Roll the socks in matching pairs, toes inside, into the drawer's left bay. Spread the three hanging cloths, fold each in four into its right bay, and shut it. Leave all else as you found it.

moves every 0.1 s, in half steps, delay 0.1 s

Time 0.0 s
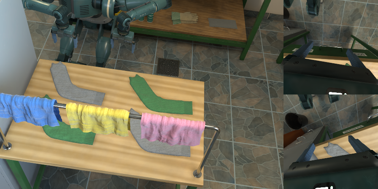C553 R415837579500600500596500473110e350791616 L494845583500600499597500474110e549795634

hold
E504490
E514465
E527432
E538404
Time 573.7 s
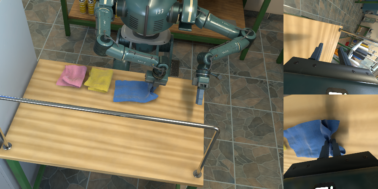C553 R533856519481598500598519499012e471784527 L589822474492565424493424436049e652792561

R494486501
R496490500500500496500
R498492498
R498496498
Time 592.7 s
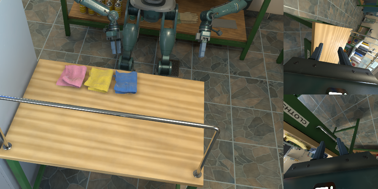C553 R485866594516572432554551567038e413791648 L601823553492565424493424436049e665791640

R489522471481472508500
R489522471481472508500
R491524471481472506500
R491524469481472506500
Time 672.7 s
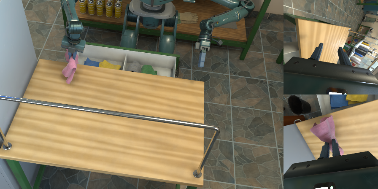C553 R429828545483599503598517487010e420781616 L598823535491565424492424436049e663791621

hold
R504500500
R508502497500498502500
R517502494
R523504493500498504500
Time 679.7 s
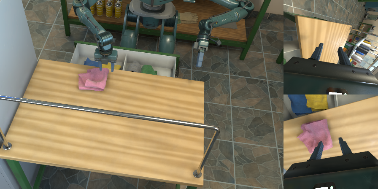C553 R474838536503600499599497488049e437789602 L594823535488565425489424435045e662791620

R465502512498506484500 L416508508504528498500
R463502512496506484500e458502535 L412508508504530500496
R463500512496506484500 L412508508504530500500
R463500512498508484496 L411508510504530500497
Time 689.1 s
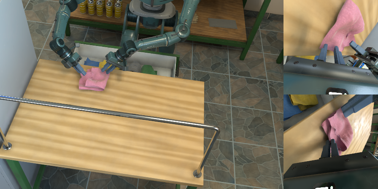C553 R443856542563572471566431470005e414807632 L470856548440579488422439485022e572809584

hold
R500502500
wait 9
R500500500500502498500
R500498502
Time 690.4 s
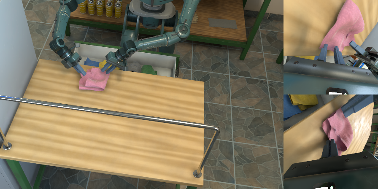C553 R444857542563572471566431470003e414807632 L471856548440579488423439485022e572809584

R503498506500506498500
R505498507500508498500
R505496507500510498500
R505496507498510498500
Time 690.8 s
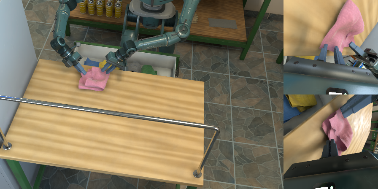C553 R444856543562571468563430467003e413807634 L470856548440579488422439485022e572809584

R505498509498510498500
R505498509500510496500
R505498509500510496500
R507500509500510498500
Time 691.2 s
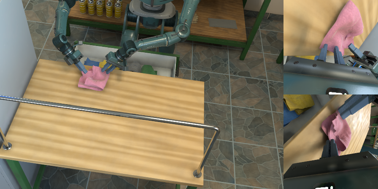C553 R445856545561570463559428463003e411806639 L471856548440579488423439485022e572809584

R507500507498510498500
R507500509500510498500
R505500509500510498500
R507500509498510498500
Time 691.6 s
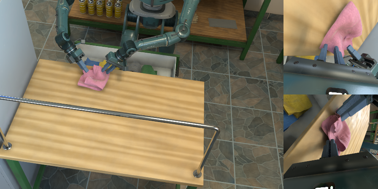C553 R447855547559569458556428460003e409805643 L470856548440579488422439485022e572809584

R509502509498510498500
R509500509500510496500
R509500507500510496500
R509500507500510498500
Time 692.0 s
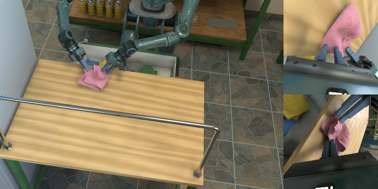C553 R448855549557567453551426456003e407804647 L471856548440579488423439485022e572809584

R507500505500506498500
R504500504500504498500
hold
hold
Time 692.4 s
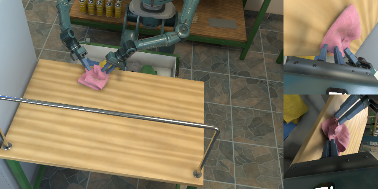C553 R450855550555567450549425455003e406803650 L470856548440579488422439485022e572809584

hold
hold
R502500498500500502510
R504500498500500502505
R504498498500500500504
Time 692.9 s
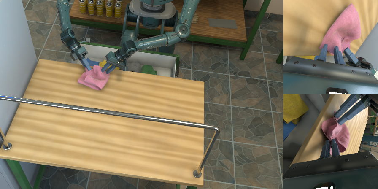C553 R450855549555567450549426455012e406803650 L471856548440579488422439485022e572809584

R502498498
R502496498500500500508
R500496498
R498496500
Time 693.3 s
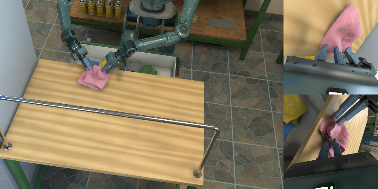C553 R451855549555567450549426455016e407803649 L471856548440579488422439485022e572809584

R490494503498498498500
R485492508496498498504
R477492513498498498500
R476490515498496498500
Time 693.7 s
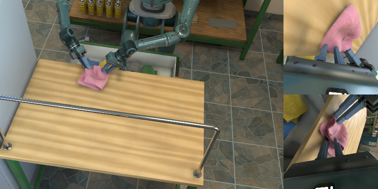C553 R448853550556566449549425456020e406803650 L470856548440579488422439485022e572809584

R478490515498496498500
R483490514498496496506
R489490513495494494500
R492488515495494493500
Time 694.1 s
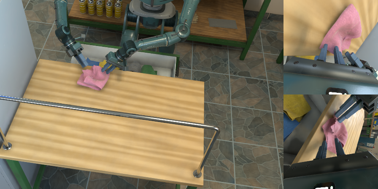C553 R444851553559564450549423459026e405801654 L471856548440579488423439485022e572809584

R496488517495492493500
R498488516495492494503
R499490510495494494500
R503494508
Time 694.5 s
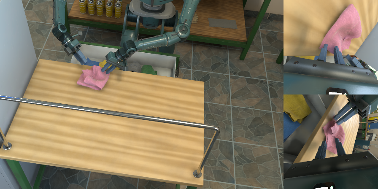C553 R443848557564559451547419465029e404800657 L471856548440579488422439485022e572809584

hold
hold
hold
R502502502
R507504505500502500500
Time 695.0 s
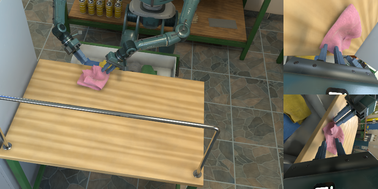C553 R444848557565558451546418466029e404800658 L471856548440579488422439485022e572809584

R511508509500506500500
R515510510500510500500
R519510508500510498500
R521508506500510498500
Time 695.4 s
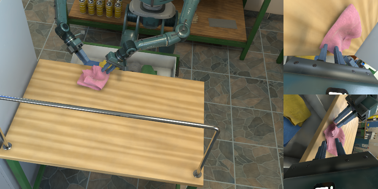C553 R446849559563558448545418463029e404798660 L471856548440579488422439485022e572809584

R522508499500510500500
R524504495500510500500
R525502487500508500500
R524500483500508500500e502502484
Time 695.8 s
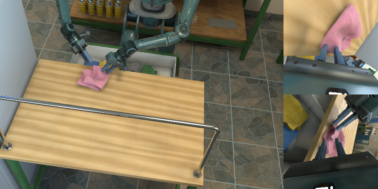C553 R451851559559557443541418460029e403798661 L471856548440579488423439485022e572809584

R524502481500508500500
R520500482500506500500
R516502484
R515500486500502500497
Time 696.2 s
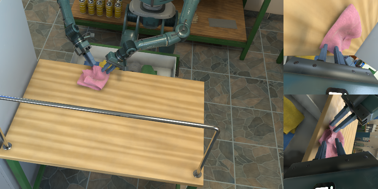C553 R456851555556557441540418458029e404799658 L470856548440579488422439485022e572809584

R513502488
R513500488
R507500489
R501502494
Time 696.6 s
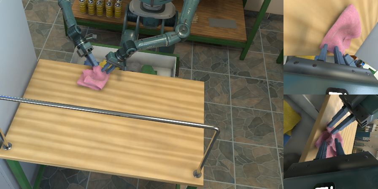C553 R458851553556557440539418458026e405800655 L471856548440579488422439485022e572809584

R500502498
hold
hold
R500500500500500500495
R502502498
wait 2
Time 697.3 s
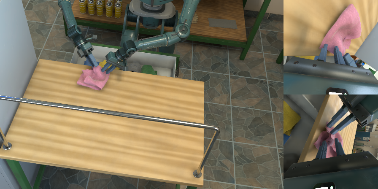C553 R459851552556557440539418458026e405801654 L471856548440579488422439485022e572809584

hold
hold
hold
hold
R500500500500500500495
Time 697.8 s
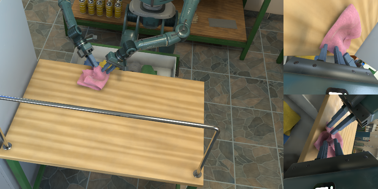C553 R459851552556557440539418458021e405801654 L471856548440579488422439485022e572809584

hold
hold
R500500498
R502502498500500500494
hold
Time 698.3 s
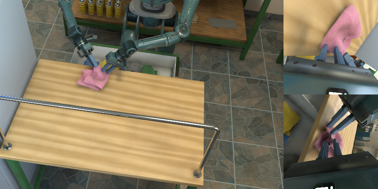C553 R459851552556557440539418458016e405801654 L471856548440579488422439485022e572809584

hold
hold
R500500498500500498496
hold
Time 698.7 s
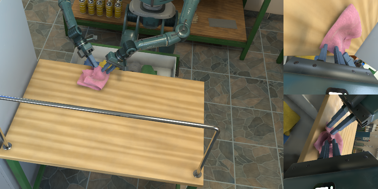C553 R459851552556557440539418458009e405801654 L471856548440579488422439485022e572809584

hold
R502500500
hold
R502502498
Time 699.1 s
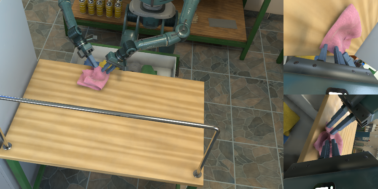C553 R459851552556557440539418458008e405802654 L471856548440579488422439485022e572809584

hold
hold
hold
hold
hold
hold
hold
hold
R500500500
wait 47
L502498500
L504492502
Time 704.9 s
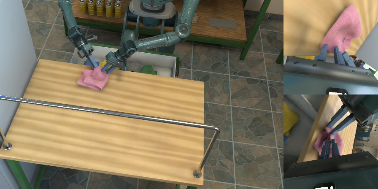C553 R459851551556557440539418458008e405802653 L471856548440579488422439485022e572809584

R500498500500500502500 L510480501
R502496500 L516470502500500500503
R502496500500498502500 L525466503
R502496500 L530468503498498502500
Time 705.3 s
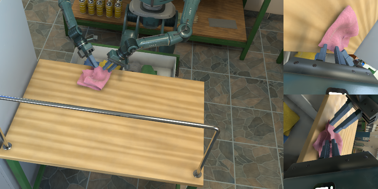C553 R460851551556558440540418458008e405801653 L473852548440579488422439485025e575808582

R500494500502496502500 L541472503498494504500
R502494502504494504500 L547476505498492504500
R502494500505494506500 L557476506500492504500
R504494500507494505500 L565476507501492506503
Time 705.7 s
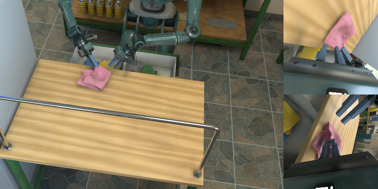C553 R460850551557560443543420458008e405801653 L482846549439577484425437482025e585807580

R504492500505494506500 L573480506499492506500
R504492500505494506500 L577482507499494506500
R504492500505494506495 L581482507498494504500
R506492499505494506500 L584482509498492504500e588492516
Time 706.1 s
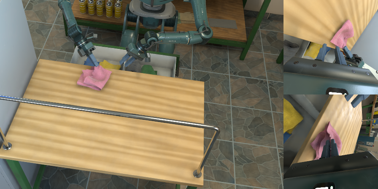C553 R460848551556564448548423457004e406801650 L498841550436574480429433479028e602807581

R506492499505494506500 L582486509500492504500
R504492500505494506500 L579490507501492506503
R506492499507492505500 L577494507499492506500
R506490499507492507500 L575496507498492504500
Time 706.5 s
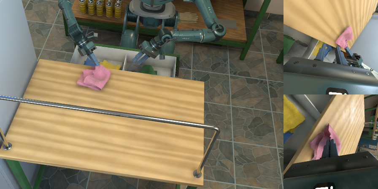C553 R461847551556568453553427457002e406800648 L515839552435572476433430475031e621806585

R508490499507490511500 L571496506498492504500
R508492499508488513500 L569498506500494504500
R510492499510488513500 L569500506500494502500
R510492501510488515500 L569500506498492502503
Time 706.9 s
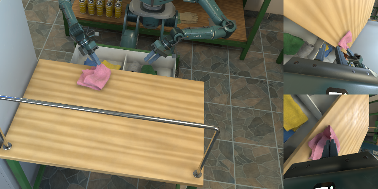C553 R463845551554575461562434458002e407800643 L531838553434569471436428472031e636806593

R512490501510486515500 L569500506498492502500
R514490498510486515500 L567498506500494502500
R516490498510488513500 L565500507500494502500
R514490498508490513500 L561500505498494502500
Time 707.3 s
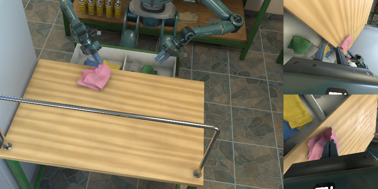C553 R466843551549583472572444460002e410799637 L545838555435568467439427470034e648803603

R510492499505492509500 L547500505498494502500
R506496499505494507500 L529500503
R504498500 L512500501
L504500500
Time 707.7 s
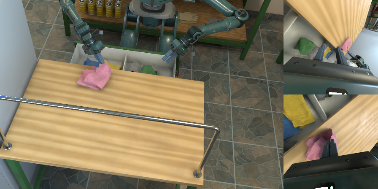C553 R468841551544587478578450461002e412799632 L554838556435567464441426468034e655800611

R500500500
hold
hold
R502498500500498504500
R506494501501494508500
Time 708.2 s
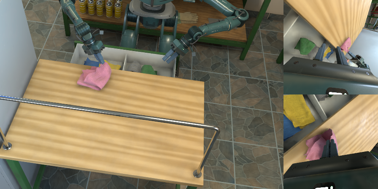C553 R468841551544587478578451461002e412799631 L554838556435567464441426468034e655800611

R514490500504488514500
R520488500506484517500
R526490499506484521500e523482457
R526490499507482523500
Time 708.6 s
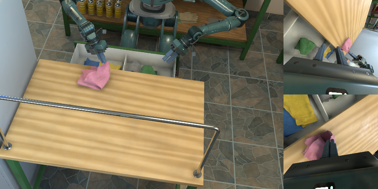C553 R471839551537592484586460467002e415797626 L554838556435567464441426468034e655800611

R526492499507482523500
R528494499507482523500
R530496499507482523500
R530496499507480523500
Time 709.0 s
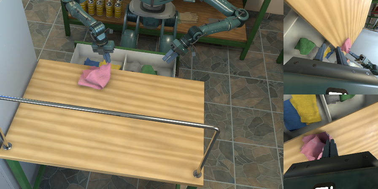C553 R477837550522597492595477477002e421794617 L554838556435567464441426468034e655800611

R530498499507482523500
R530500499505482524500
R532500498503482522500
R532502498503480522500
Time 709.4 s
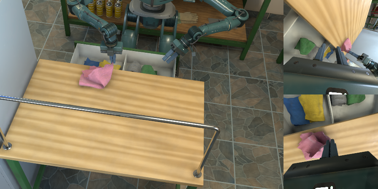C553 R483837550506600498599494490002e429791608 L554838556435567464441426468034e655800611

R534506500501480522500
R536508502499480522500
R539512504499480522500
R539516506499480522500
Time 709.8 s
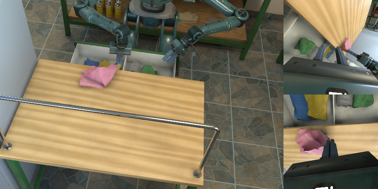C553 R490838550490600498599510505002e438790601 L554838556435567464441426468034e655800611

R541518507499480522500
R541518507499480522500
R539520508497482523500e548492478
R537522508497482523500
